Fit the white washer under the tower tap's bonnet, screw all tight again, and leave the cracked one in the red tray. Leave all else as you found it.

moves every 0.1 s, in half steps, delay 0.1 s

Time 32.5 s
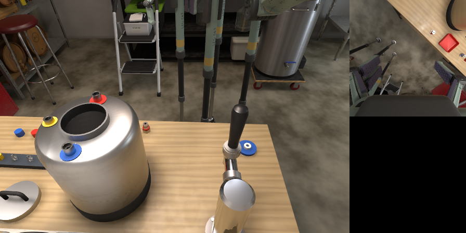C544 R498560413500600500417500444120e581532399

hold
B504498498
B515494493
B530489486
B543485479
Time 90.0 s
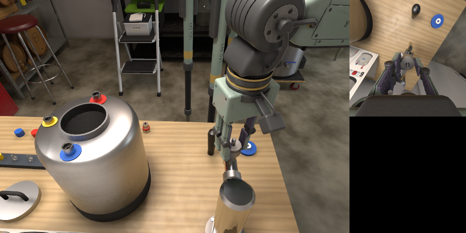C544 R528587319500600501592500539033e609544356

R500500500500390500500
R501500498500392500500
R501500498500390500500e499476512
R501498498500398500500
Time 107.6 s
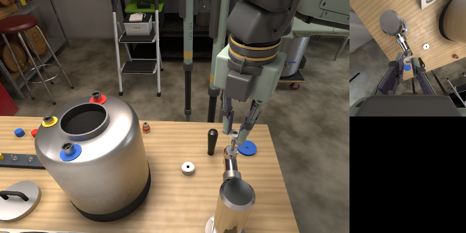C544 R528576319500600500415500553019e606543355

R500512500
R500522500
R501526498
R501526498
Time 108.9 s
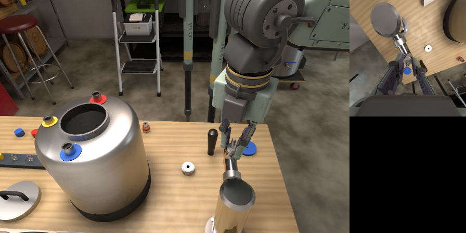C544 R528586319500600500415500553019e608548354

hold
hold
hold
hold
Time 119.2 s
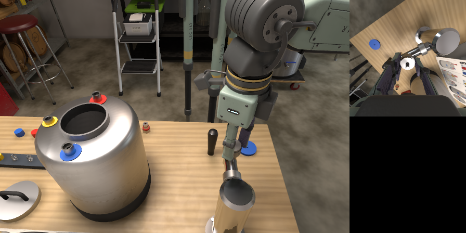C544 R528587318500600500438500422033e608549354

R500502503500610500500
R500502503500610500500e500500500
R500502503500612500500e502488504
R500502503500610500500
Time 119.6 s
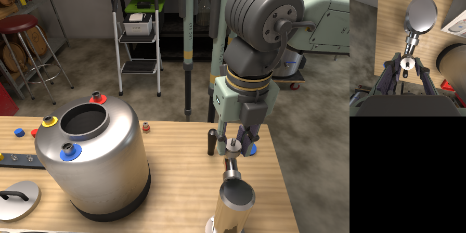C544 R528587318500600500400500492033e608549354

R502502501501610498500
R502502501501608498500
R502502501500602500500
R502502501500564500500
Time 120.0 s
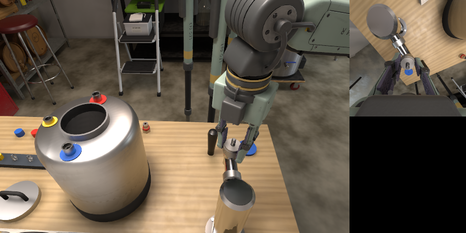C544 R528587318500600500426500567033e608551353

R502502501501524498500
hold
hold
R502502501500494500510
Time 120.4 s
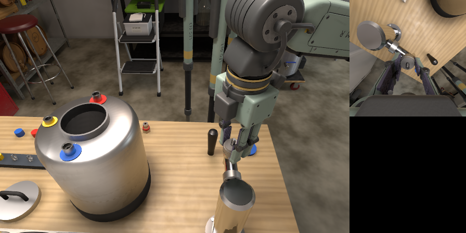C544 R528587318500600500448500585033e608552353

R502502501500482500509
R500500500500444500500
R500498500500408500500
R500500500500392500500
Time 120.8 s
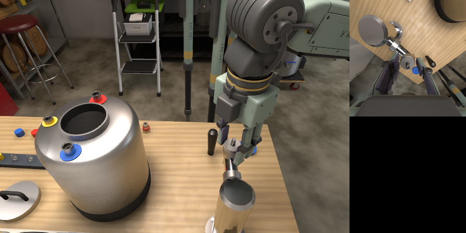C544 R528588319500600500433500574042e608551353

R500500500500390500500
R500500500500390500500
R500498500500388500500
R500500500500390500500
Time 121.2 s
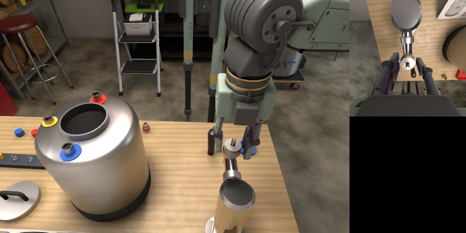C544 R528588319500600500400500502042e609547354

R501500498500388500500
R501500498500388500500
R500498500499388502500
R500498500499388502500
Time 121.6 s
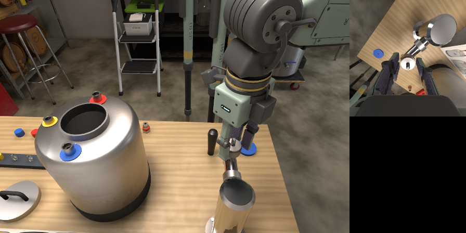C544 R528588318501600500431500428042e608542356

R500500500500388500500e500494503
R500500500500388500500
R498500499500388500500e500508497
R500498500500390500500
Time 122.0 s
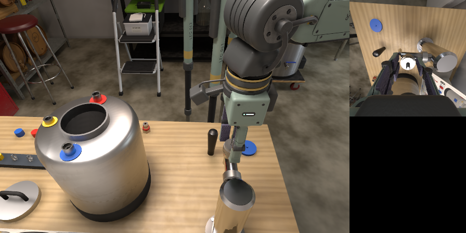C544 R528588318500600500507500400042e609538358

R499502502499390502500e502498501
R500500500500388500500e503504500
R500500500500390500500
R500500500500390500500e500504497
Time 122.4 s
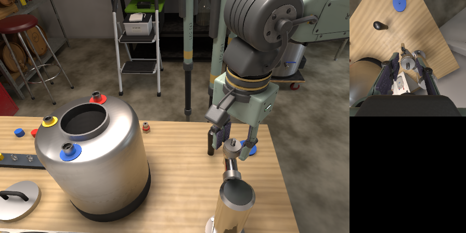C544 R528587319500600500578500437042e609539358

R500498500500388500500e501504498
R500500500500388500500e501506498
R500500500500388500500e500502500
R499500502500390500500
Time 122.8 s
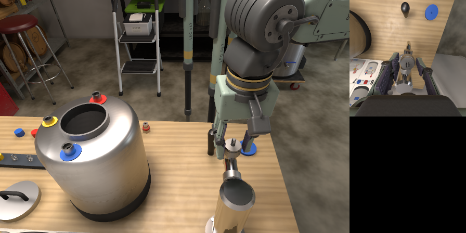C544 R528587318500600500599500515042e609539357

R500500500500390500500e500500500
R500500500500388500500e501504498
R500500500500390500500
R500500500500388500500
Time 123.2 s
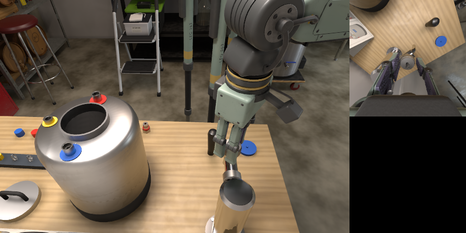C544 R528587319500600500556500583042e609539358

R500498500500396500483e499496502
R501500498500428500500e500512493
R498502499500466500500
R499500502500504500500
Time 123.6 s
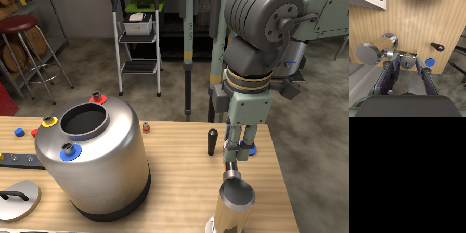C544 R528587318500600500489500599035e609537358

R500500500500534500500
R500500500500568500500
R499500502500596500500
R499500502500608500500
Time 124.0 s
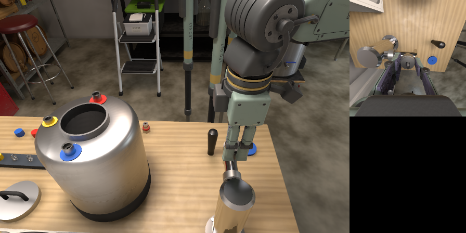C544 R528587318500600500511500599033e609539358

R499500502500612500500e500532487
R499500502500612500500
R499500502500610500500
R499500502500612500500
